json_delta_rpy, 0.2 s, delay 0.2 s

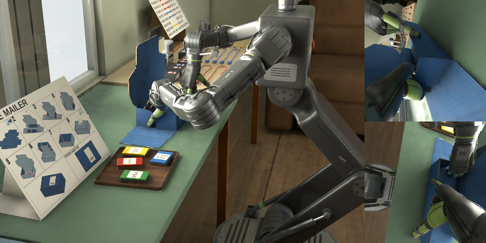R 338 -42 87, -24 -44 -86, 40 76 -50, 91, tips 15 -13 123, 27 143 97, 6 43 75, -10 40 66, -21 38 60. L 487 125 21, 55 0 -84, 4 100 2, 0, tips 17 -39 124, 23 -51 124, 4 -51 125, -12 -51 121, -28 -50 110. Base. Camera -142 1770 727, 27 -89 -37, -96 -29 -1

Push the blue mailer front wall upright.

{"right": {"grip": 0.97, "index": {"index_x": 1.7, "index_y": 0.4, "index_z": -1.9}}}
